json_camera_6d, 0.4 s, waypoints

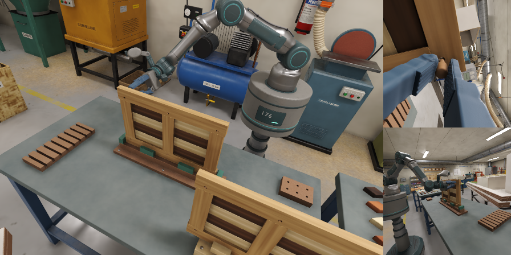R -237 -154 881, -43 54 -72, -36 -83 -41, 14. Base. Camera 1535, 10 -77 -63
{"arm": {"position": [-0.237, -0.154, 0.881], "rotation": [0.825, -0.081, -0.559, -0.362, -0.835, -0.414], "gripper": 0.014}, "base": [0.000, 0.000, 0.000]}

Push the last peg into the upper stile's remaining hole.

{"arm": {"position": [-0.241, -0.149, 0.873], "rotation": [0.820, -0.080, -0.567, -0.373, -0.826, -0.423], "gripper": 0.000}, "base": [0.000, 0.000, 0.000]}
